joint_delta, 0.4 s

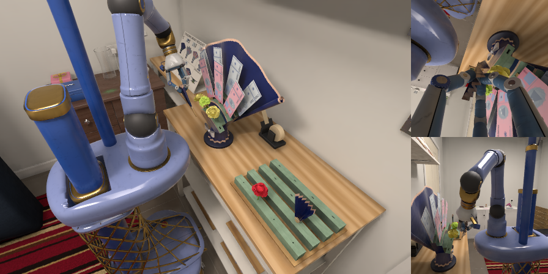R joints -67 10 -12 113 -20 81 69, 314 194 266, 8 -50 -86, 99 -8 14, 6, tips 0 -16 146, 6 6 144, -6 6 144. Torso joints 593. Base. Camera -6 -645 754, 34 68 -65, 89 -46 -2

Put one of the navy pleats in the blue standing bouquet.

R452713460256514604494494t500512494i490491493m510492493 B500500500
